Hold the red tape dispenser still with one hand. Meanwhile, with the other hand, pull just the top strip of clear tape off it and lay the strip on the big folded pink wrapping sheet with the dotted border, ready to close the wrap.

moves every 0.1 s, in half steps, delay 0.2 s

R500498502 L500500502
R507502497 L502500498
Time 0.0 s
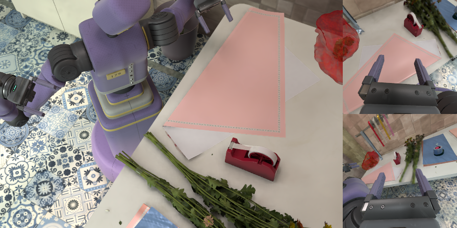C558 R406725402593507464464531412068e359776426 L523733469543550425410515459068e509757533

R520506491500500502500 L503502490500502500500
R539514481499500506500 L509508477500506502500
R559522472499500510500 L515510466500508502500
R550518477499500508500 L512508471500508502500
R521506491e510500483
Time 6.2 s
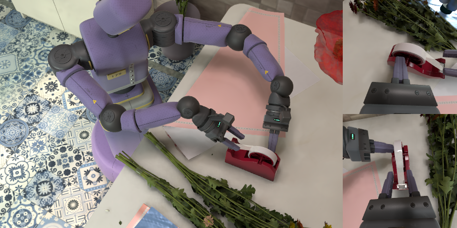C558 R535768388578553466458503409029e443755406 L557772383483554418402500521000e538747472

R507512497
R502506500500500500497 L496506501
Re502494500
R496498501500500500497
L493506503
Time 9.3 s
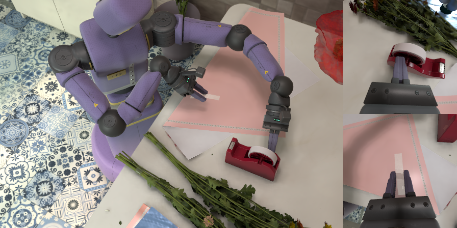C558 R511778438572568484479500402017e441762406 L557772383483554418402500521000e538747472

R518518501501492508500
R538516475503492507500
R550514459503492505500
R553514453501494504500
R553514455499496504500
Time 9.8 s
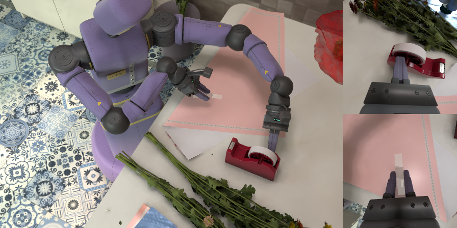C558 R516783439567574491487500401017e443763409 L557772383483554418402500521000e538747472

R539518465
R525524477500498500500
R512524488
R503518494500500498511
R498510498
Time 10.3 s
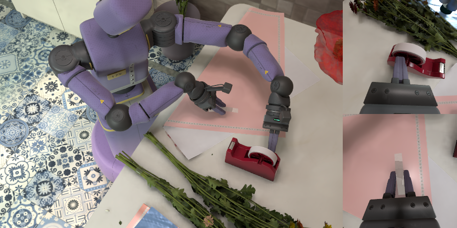C558 R527789430565576494490500401017e446762411 L557772383483554418402500521000e538747472

R498502500
hold
hold
hold
hold
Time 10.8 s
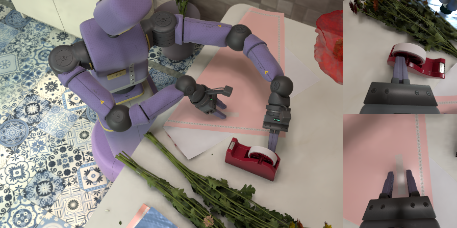C558 R527791429565575493490500401028e445764411 L557772383483554418402500521000e538747472

R496488501 L497498508
R492476503500500500540 L498486514
R486462502 L501468524
R477452505 L503454539502500500540
R471448504 L503454547502500500540
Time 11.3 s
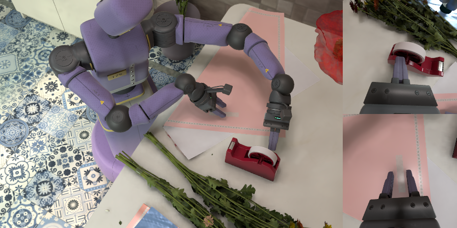C558 R527788429565576494490500401028e445762411 L558770385482555419402500521000e539746473

R471450504 L505460547500500498540
R477462503 L505470537500500500540
R486476502 L501480524500500500540
R492488501 L498490512500500500534
hold
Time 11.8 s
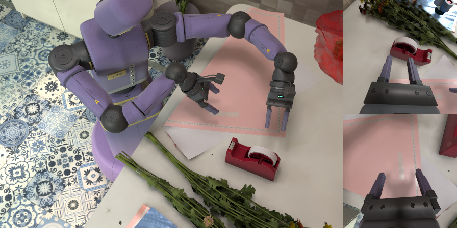C558 R521776430565575493490500401068e443757407 L559760396483556419402500521041e539743482

hold
hold
hold
hold
hold
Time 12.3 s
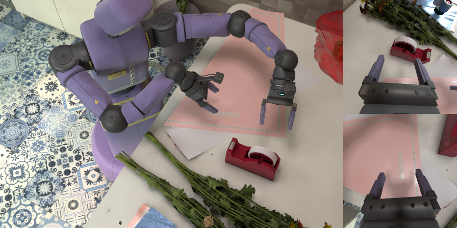C558 R520775430565575494490500401068e443756407 L560759396483556419402500521068e539743483

hold
hold
hold
hold
hold
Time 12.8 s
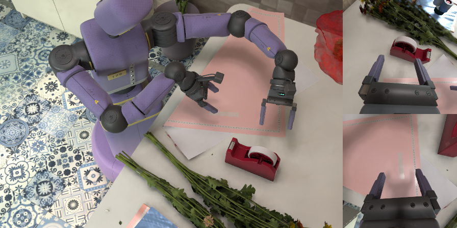C558 R520775430565575494490500401068e443756407 L560759396483556419402500521068e539743483

done
